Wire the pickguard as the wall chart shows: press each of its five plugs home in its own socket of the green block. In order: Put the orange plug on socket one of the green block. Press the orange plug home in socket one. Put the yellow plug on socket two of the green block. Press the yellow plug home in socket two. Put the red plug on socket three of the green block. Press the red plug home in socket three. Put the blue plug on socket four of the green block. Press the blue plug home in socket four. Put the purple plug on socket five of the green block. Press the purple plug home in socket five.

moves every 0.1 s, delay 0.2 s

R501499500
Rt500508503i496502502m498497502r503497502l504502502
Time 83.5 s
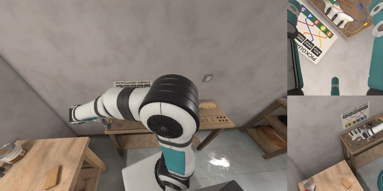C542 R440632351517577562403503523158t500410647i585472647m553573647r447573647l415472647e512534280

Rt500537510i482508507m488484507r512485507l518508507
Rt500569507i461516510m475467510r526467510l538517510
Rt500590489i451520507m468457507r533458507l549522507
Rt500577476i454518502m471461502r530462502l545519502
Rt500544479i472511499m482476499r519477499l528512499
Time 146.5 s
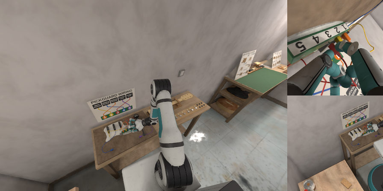C542 R466707366413549497451413511038t500528601i512497648m516521608r484522608l490498646e523577349

Ri500497499l493497500
Ri502496499l493497500
Ri503498500l496498500
Ri502500500l500499500
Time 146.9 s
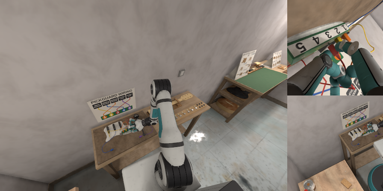C542 R466708366413549497451414511038t500528600i512497647m516521608r484522608l485497647e523577349

Ri502501500l503500500
hold
hold
hold
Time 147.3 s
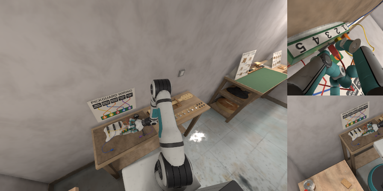C542 R466708365413549497451414511038t500528600i514495647m516521608r484522608l483495646e523577349

R500496500503498495500t500500498
R498492500505497490500t500500499
R498491500505497488500
R498492500506496488500t500500501
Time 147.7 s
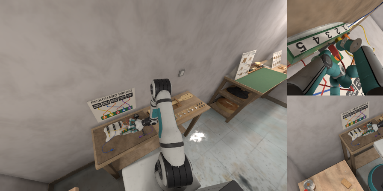C542 R466707365415552497448415509038t500528600i515495647m516521608r484522608l484495646e522575347

R498493500505497489500
R498493500504498491500
R500495499502498495500
R501498499
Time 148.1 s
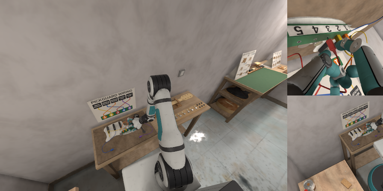C542 R465704366425566498434425499038t500528600i515495647m516521608r484522608l484495646e517565340

Rt500500499
hold
Ri495501500l505501500
hold
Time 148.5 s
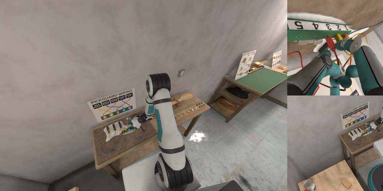C542 R465704366428570497430428497038t500528600i515495647m516521608r484522608l484495646e516563338

Rt500500501i495501499l505501500
Ri495502499l505502499
Rl504501500
hold
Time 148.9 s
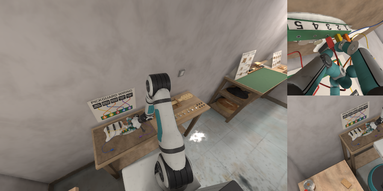C542 R465704366428570497430428497038t500528600i511496647m516521608r484522608l489496647e516563338

Ri496501499l505501499
Rt500500499i494500498l505501499
Ri493500497l506501498
Ri492500496l507501497
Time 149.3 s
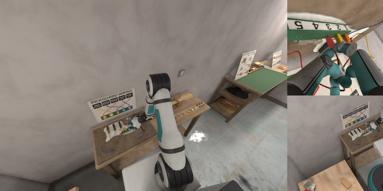C542 R465703366428570497430428497038t500528600i509498648m516521608r484522608l491497647e516563338

Ri491499495l507501496
Rt500500501i491498495l507500496
hold
hold
R501502500
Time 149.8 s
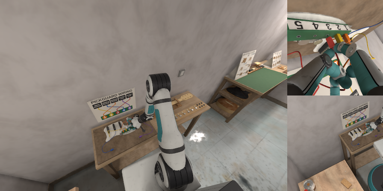C542 R465703366428570497430428497038t500528599i508498647m516521608r484522608l492498648e516563338

R501504500500501500500
R501505500t500500499i499499500l501499499
R502505499i499497500l502498499
R502505499l503495498
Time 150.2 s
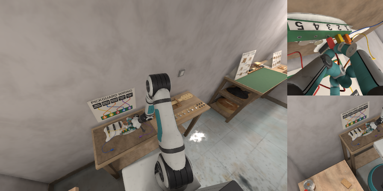C542 R465704366428570498431428497038t500528600i508499646m516521608r484522608l492499647e516563338

R502506499l504492498
R502506499t500500501
R501506499l504492500
R501506499
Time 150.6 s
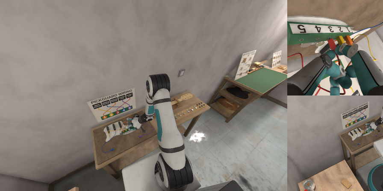C542 R465705367428569498431428498038t500528599i508503646m516521608r484522608l491500646e516564339

R501506499
hold
R501505499
R500501499
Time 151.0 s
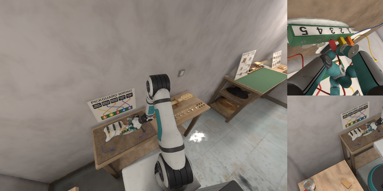C542 R466706367428569498431428498038t500528600i509505645m516521608r484522608l492501646e517565340

R499499498
R499498498
R499497499
Rl503496500
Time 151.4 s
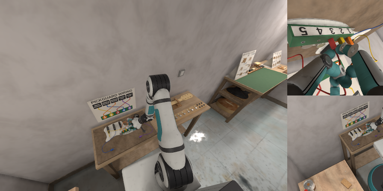C542 R465706367428569498431428498038t500528600i510501647m516521608r484522608l492498646e516565340

Rl502499500
hold
hold
Rt500500499i505498501l495498501
hold
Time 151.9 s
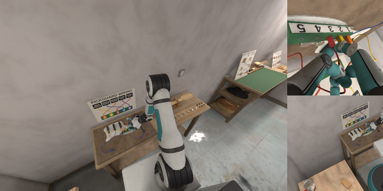C542 R465705366428570498430428498038t500528600i510498648m516521608r484522608l493495647e516564339

hold
Ri505498500l495497500
Rt500500501i505498500l495498500
Ri505498500l495499500
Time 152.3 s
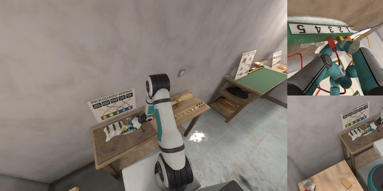C542 R465705366428570498430428498038t500528599i515497648m516521608r484522608l488493648e516564339

Ri503499499l495500500
Ri501499499l496501499
hold
Rt500500499l499501499
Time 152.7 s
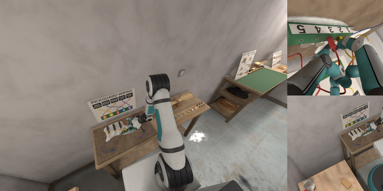C542 R465705366428570498430428498038t500528600i519495647m516521608r484522608l483492648e516564339

Rl499501500
hold
R502498499t500500501
R507494499500502501500t500500501
R515489498500504501500
R524483496499506500500
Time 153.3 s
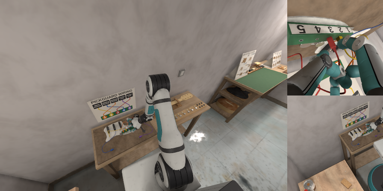C542 R465705366428570498430428498038t500528600i519494647m516521608r484522608l481494647e516564339

R529479492498507499500
R530480481492507499500
R526484472485505499500
R509491469481499497500
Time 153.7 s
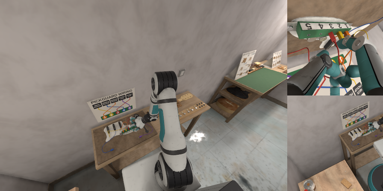C542 R474698364428570503430428505038t500528600i519494647m516521608r484522608l481494647e523557334

R491497470480491495500
R480500475482486491500
R476501478484483487500
R474501481487481483500
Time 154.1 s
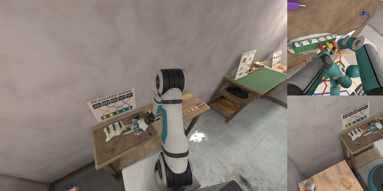C542 R478694352432571484427435522039t500528600i519494647m516521608r484522608l481494647e524553329

R474501483491481480500
R474500484495482477500
R475500484499482475500
R475501484504483475500
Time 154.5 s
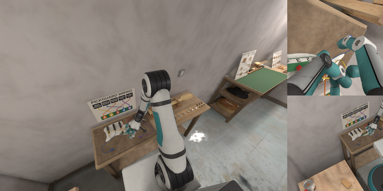C542 R468695342459579454409459510038t500528600i519494647m516521608r484522608l481494647e510554328

R475501485509484476500
R475501485513485477500
R475501484516486478500
R474501483519487481500
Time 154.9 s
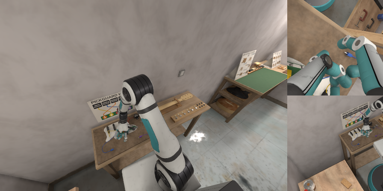C542 R458696335505588454401497484038t500528600i519494647m516521608r484522608l481494647e492556320

R474502482521487483500
R472504481522487487500
R470506480522488491500
R468508479520489495500
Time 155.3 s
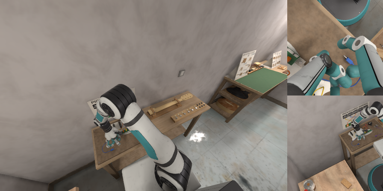C542 R447697329540590484411533469039t500528600i519494647m516521608r484522608l481494647e476560306

R468510479516489498500
R474512482509492500500
R481514487503495501500
R489514493500497500500
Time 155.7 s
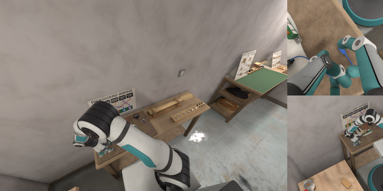C542 R433701322548586518421552466038t500528600i519494647m516521608r484522608l481494647e463567293

R495511496
R499506498
hold
R501499500
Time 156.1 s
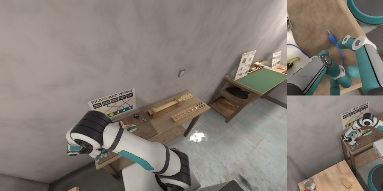C542 R426707318548585523423553464039t500528600i519494647m516521608r484522608l481494647e458573290

hold
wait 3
R502498500
hold
hold
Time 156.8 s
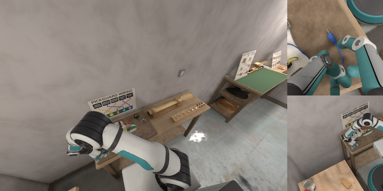C542 R426707318548585523423553464039t500528600i519494647m516521608r484522608l481494647e458573290

hold
R505502502
R508505505
R509508506
R509510506500499500500
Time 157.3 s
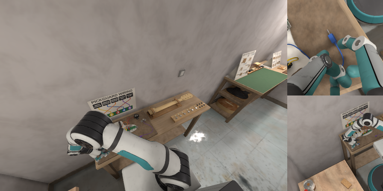C542 R427707319547585523423553464038t500528600i519494647m516521608r484522608l481494647e458573290

R508512504
R506512502
R503509501
R502506500500500500500
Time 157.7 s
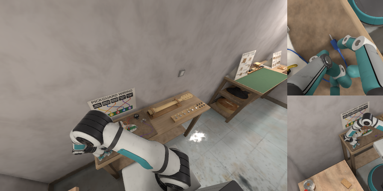C542 R430712321547585523424553463039t500528600i519494647m516521608r484522608l481494647e457575292

R502505499
R501503500
R501501500
hold
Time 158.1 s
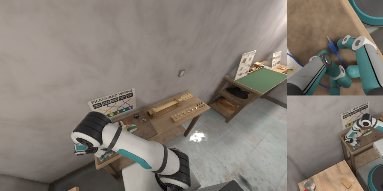C542 R431716322548585523424553463038t500528600i519494647m516521608r484522608l481494647e456578293

hold
hold
R501498499
hold
hold
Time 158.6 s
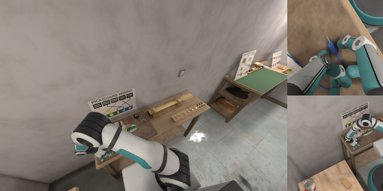C542 R431717322548585523424553463039t500528600i519494647m516521608r484522608l481494647e456578293

hold
Ri492502500l508502500
hold
Ri492502500l508502500
Ri493502499l507503499
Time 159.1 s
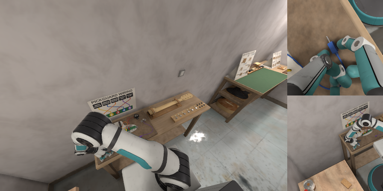C542 R431716322548585523424553463038t500528600i516495648m516521608r484522608l484495647e456578293

Ri493503498l507503499
R501499500i491503498l507503499
Ri490504496l509503498
Ri488504494l512504495
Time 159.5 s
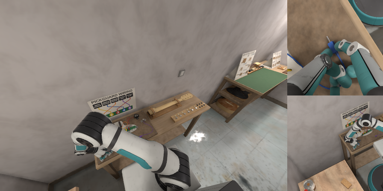C542 R431716322548585523424553463039t500528600i512496649m516521608r484522608l488496649e456578293

Ri485504491l514504492
Ri485503492l511503494
Ri485502492l509501495
Ri485501492l508500495
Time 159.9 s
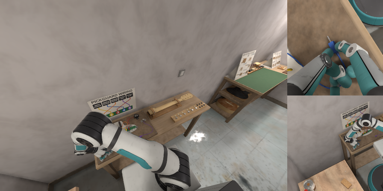C542 R431716322548585523424553463038t500528600i511498649m516521608r484522608l489497649e456578293

hold
R501499500
R501496500
R502492500
R502489499500501500500
R501487499
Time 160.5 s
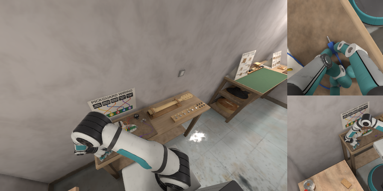C542 R431715322548585523424553463039t500528600i509497648m516521608r484522608l487496649e456577293

R501486500
R502486500
R501488499501500500500
R501493499
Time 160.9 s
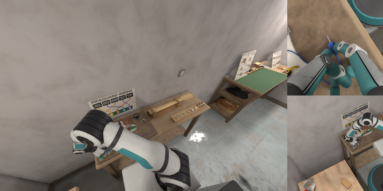C542 R431710322548585522423553463038t500528600i509497648m516521608r484522608l487496650e458574292

hold
R501499500
hold
R501497500
R503491501499500501500
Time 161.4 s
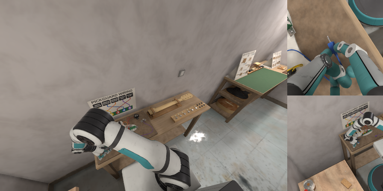C542 R431707322548585523423553464039t500528600i509497648m516521608r484522608l487496650e459572292

R505485502497501501500
R509483505491501501500
R513483508484500501500
R517485511478500502500
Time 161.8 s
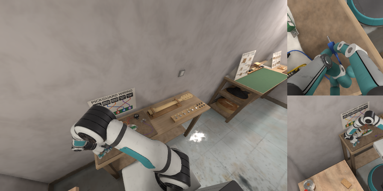C542 R432703322547586519423551462038t500528600i509497648m516521608r484522608l487496650e461569292

R519488512473500504500
R519490513472499507500
R519492514472500511500
R520493514473501515500
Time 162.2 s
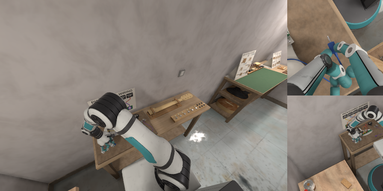C542 R439698326542590488421530447039t500528600i509497648m516521608r484522608l487496650e470563302

R521494514475501518500
R521496514478502521500
R521497514480503523500
R522498515483504525500
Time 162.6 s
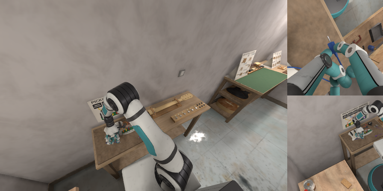C542 R447695332520586453418488444038t500528600i509497648m516521608r484522608l487496650e480562316

R522499515487506527500
R523499515490508527500
R523500515493510527500
R523501517497512528500
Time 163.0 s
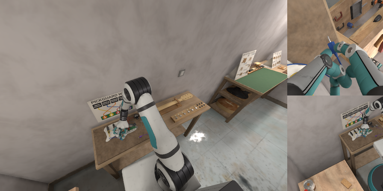C542 R455694338483573434428445458039t500528600i509497648m516521608r484522608l487496650e493563329

R524501518501513527500
R525502520504514524500
R526504524506514520500
R526508532506513513500
